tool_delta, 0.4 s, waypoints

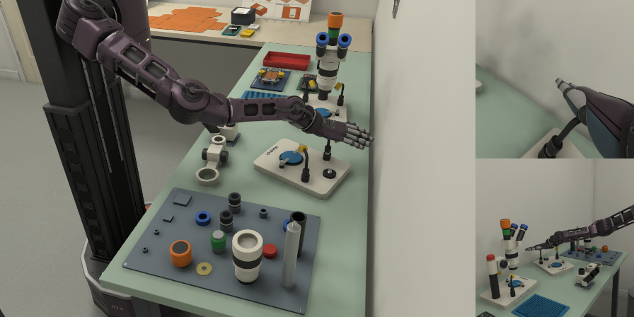R 287 592 883, 34 92 19, 93 -30 -21, 25, tips 47 87 62, 22 121 81, 4 129 86, -14 119 85, -34 103 72. Base. Camera 651, 0 59 81, 100 0 0

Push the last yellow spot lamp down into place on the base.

R500496509500499500501t499500500i500500500m500500500r500503496 B500500500
